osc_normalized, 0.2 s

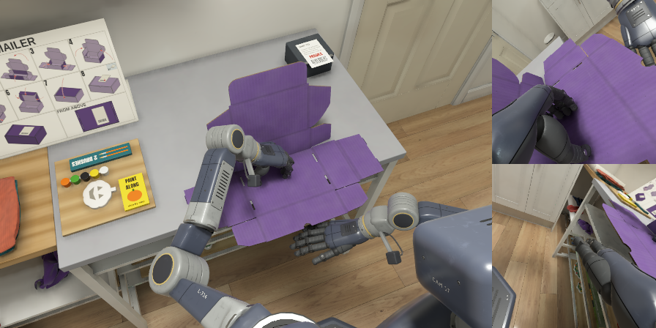R 313 -47 716, -10 16 -98, 39 91 11, 29, tips 56 104 75, 27 143 96, 5 153 102, -18 144 97, -40 123 85. L 540 33 817, 1 0 -100, -1 100 0, 59, tips 16 -9 124, 21 -83 125, 4 -83 125, -13 -84 122, -28 -86 109. Base. Camera 36 271 1715, 53 -17 -83, -34 -94 -2

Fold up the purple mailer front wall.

[0.025, 0.001, 0.157, 0.000, 0.000, 0.000, 0.39, 0.000, 0.000, 0.000, 0.000, 0.000, 0.000, 0.000, 0.000, 0.000, 0.000, 0.000, 0.000, 0.000, 0.000, 0.000, -0.002, 0.001, -0.031, 0.000, 0.000, 0.000, -0.21, 0.000, 0.000, 0.000, 0.000, 0.000, 0.000, 0.000, 0.000, 0.000, 0.000, 0.000, 0.000, 0.000, 0.000, 0.000, 0.000, 0.000, 0.000]
